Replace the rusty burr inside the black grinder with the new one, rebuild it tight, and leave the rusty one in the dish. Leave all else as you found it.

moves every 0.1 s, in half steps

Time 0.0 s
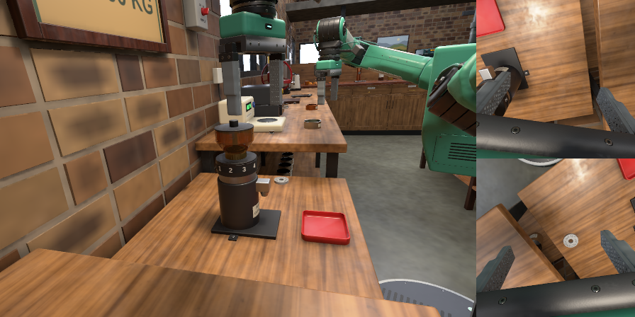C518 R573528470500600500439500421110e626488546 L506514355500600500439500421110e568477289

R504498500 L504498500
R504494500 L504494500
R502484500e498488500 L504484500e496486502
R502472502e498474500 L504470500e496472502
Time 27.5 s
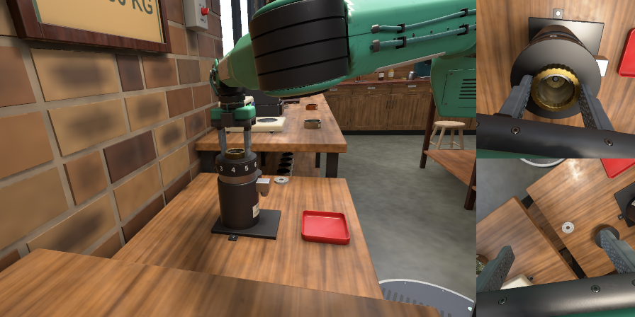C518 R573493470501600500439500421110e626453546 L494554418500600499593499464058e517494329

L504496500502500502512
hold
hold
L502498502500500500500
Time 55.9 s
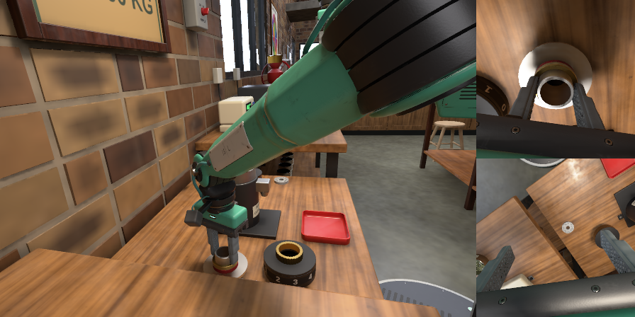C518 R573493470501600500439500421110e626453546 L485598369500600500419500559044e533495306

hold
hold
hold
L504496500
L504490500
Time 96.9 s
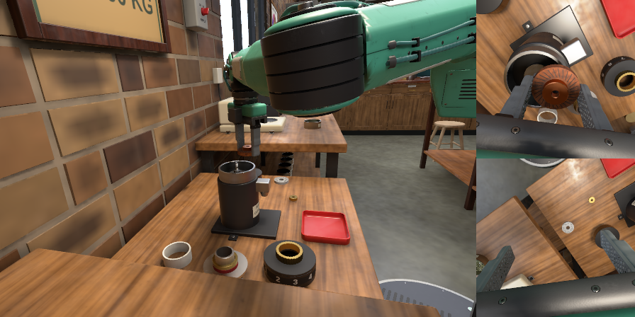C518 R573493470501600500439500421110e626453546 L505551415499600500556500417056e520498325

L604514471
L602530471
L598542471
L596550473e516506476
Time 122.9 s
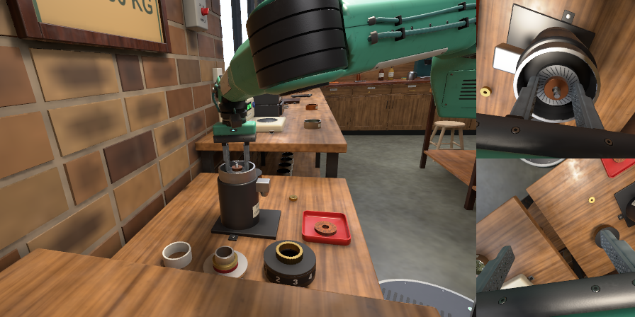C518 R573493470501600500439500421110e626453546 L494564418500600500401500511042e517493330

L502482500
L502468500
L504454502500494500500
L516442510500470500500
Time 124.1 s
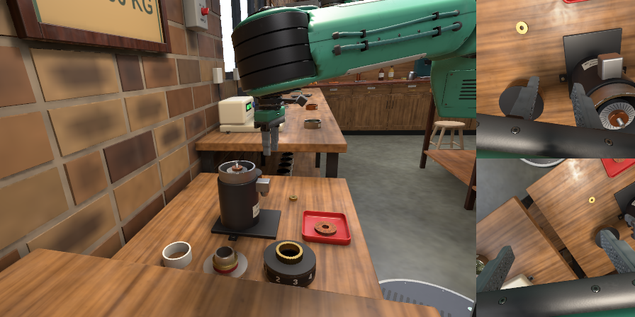C518 R573493470501600500439500421110e626453545 L521560436500600500453499412042e512495345

L562566539502416500500e495546552
L556574537502416498500e499550550
L550578531502416498500e504554544
L542584526502416500500
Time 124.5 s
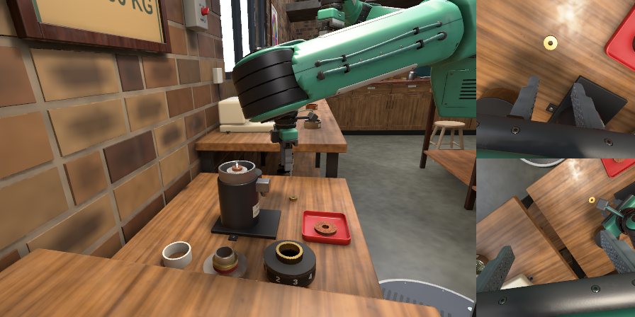C518 R573493470501600500439500421110e626453545 L533577444500600500515500401042e512506356

L534586520500418500500
L526582514500424500500
L516572510500434500500
L508550504502454500500e512530508
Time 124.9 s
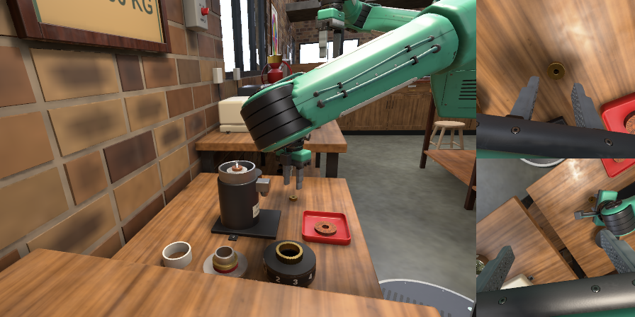C518 R573493470500600500439500421110e626453545 L539595447500600499566500425042e515520361

L504530502502472500500
L502512500
hold
L502496500500500500500
hold
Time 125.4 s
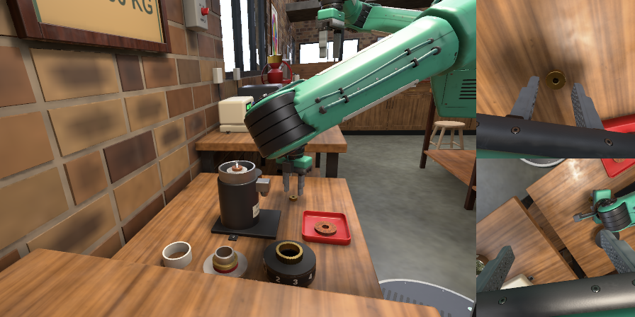C518 R573493470500600500439500421110e626453545 L539599448500600500575500434042e516522361

L500500500
L502506500
L502514498
L502522498
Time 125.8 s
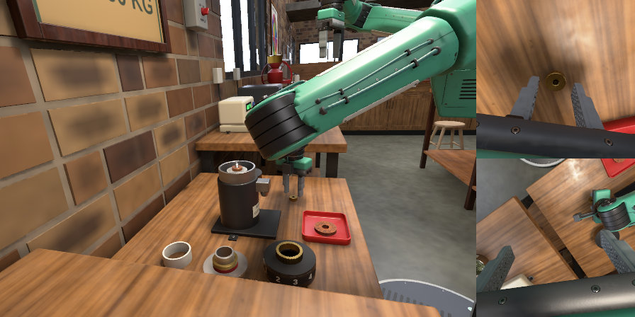C518 R573493470500600500439500421110e626453545 L539601447500600500575500434042e516523361

L502526500
L504520500
L504512500
L502506500
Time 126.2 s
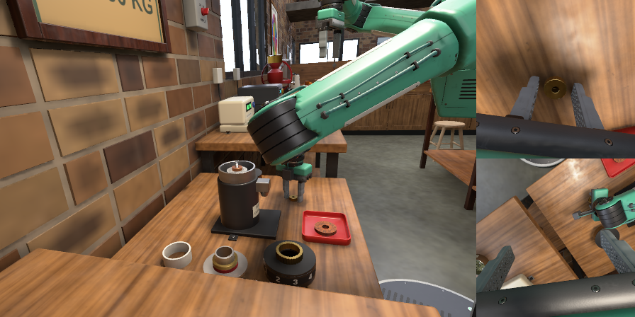C518 R573493470501600500439500421110e626453545 L539606447500600500575500434042e517525362

hold
hold
hold
L502496500500500502460
L502496500500500502460
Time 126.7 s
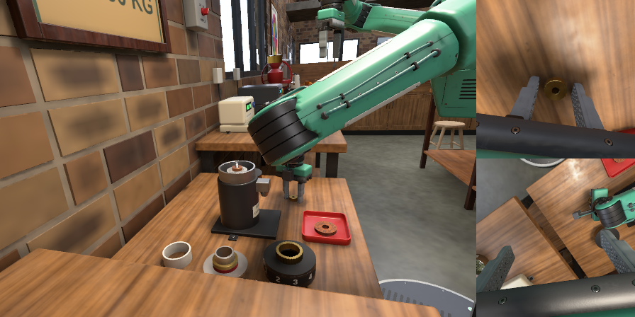C518 R573493470501600500439500421110e626453545 L539606447500600500575500434038e518525362

L502498500500500500462
hold
L502498500
L502494500
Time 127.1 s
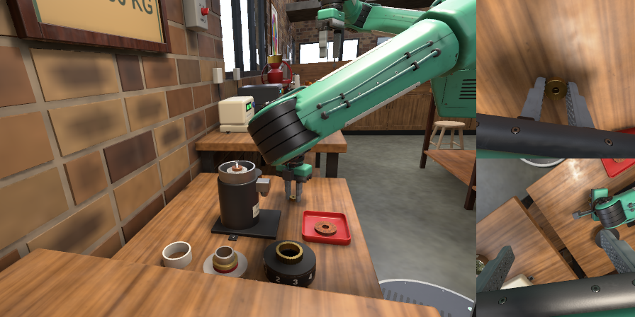C518 R573493470500600500439500421110e626453545 L539606447500600500575500434027e518525362

L502486500
L502478500
L502468500500498500500
L500454500500494500500
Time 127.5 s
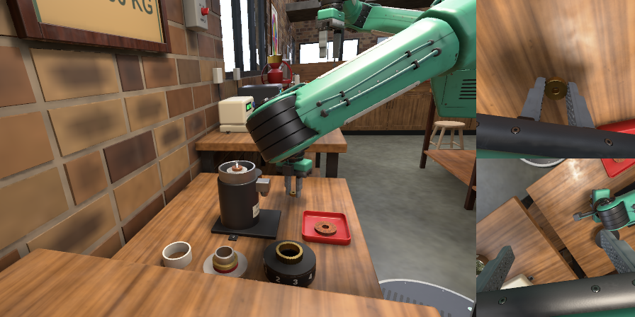C518 R573493470501600500439500421110e626453545 L539601447500600500576500435027e517524361

L496434496500490500500e488470494
L490416490500486500500e484456488
L482404486500484500500
L474404480498484500500
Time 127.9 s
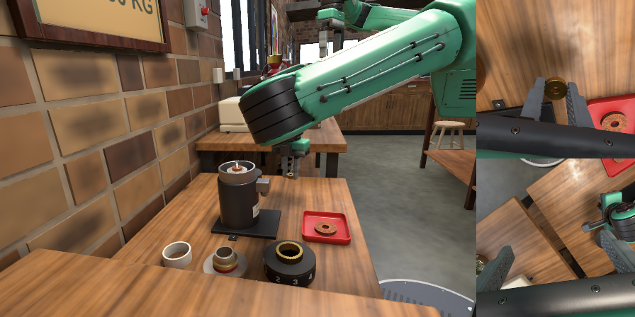C518 R573493470501600500439500421110e626453545 L535582445500600501583501444027e514515357

L466410476498486500500
L456414470500484500500
L448420463500484500500
L440428459498484500500
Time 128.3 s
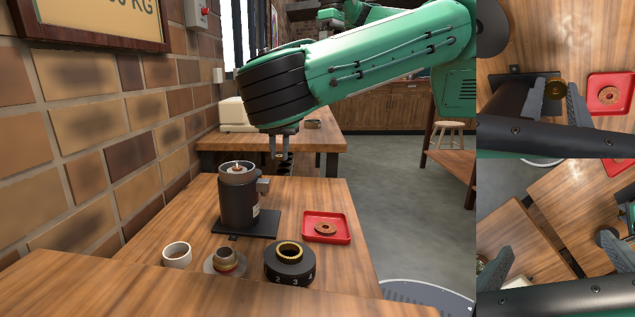C518 R573493470501600500439500421110e626453545 L525563438500600500589500454027e513506348

L434438457498484500500e502456456
L430446453500484500500
L425454449500484500500
L423466447500484502500
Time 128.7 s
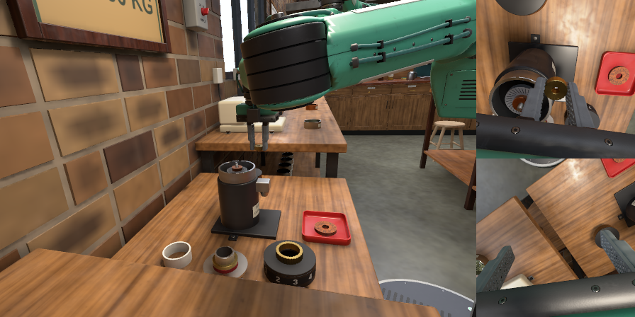C518 R573493470500600500439500421110e626453545 L508553427500600500594500466027e515498336

L425482449500486502500
L432500453498488500500
L448512465498490500500
L472518482500492502500
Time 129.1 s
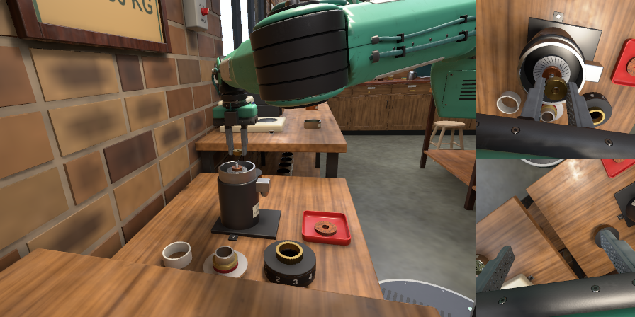C518 R573493470501600500439500421110e626453546 L494553418501600500597499474027e518496329

L492514494
hold
L504498502
hold
hold
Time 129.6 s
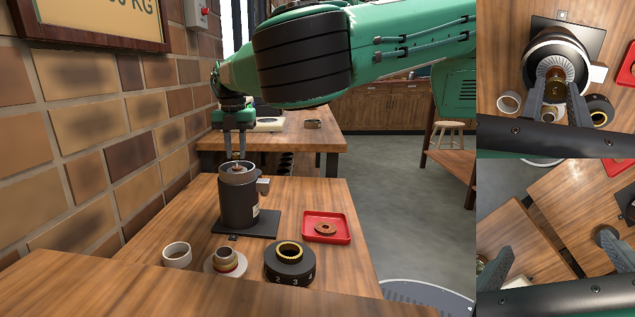C518 R573493470500600500439500421110e626453546 L494555418500600500597500475027e518497329

L502500500
L502504500
L504516500
L504524502
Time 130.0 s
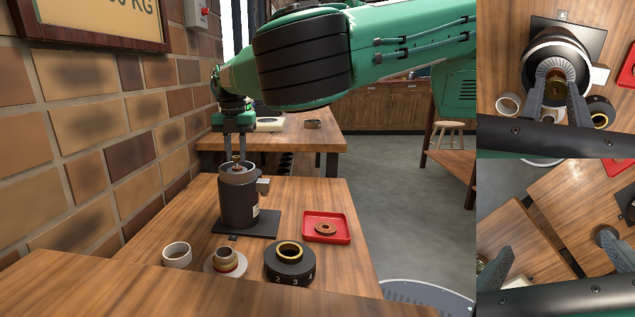C518 R573493470501600500439500421110e626453546 L494558418500600500597500475027e518497329

L502520500
L504512500
L504504500
hold
hold
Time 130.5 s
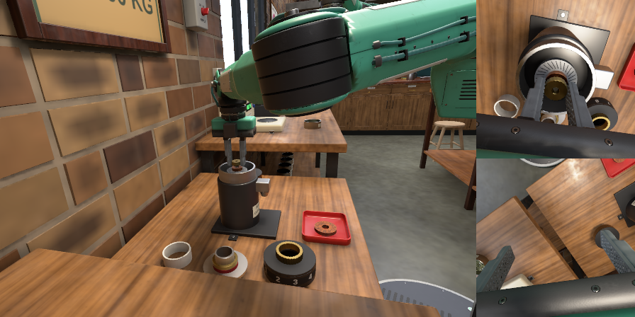C518 R573493470500600500439500421110e626453546 L494560418500600500597500475027e518499329

hold
L504500500500506500500
L504500502500546500500e496492506
L504500502500588500500
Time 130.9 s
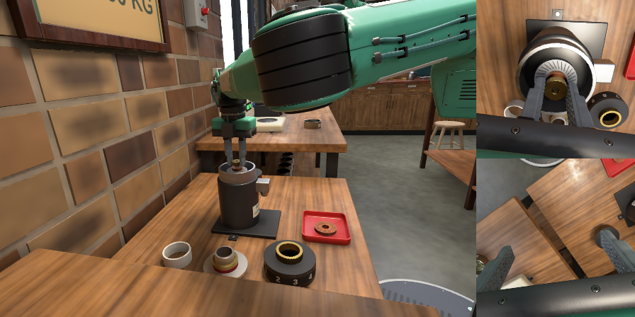C518 R573493470500600500439500421110e626453546 L494560418500600500588500453027e518498329

L504500502500608500500
L504500500500612502500
L504500500500610502500
L504500500500610500500e498494502
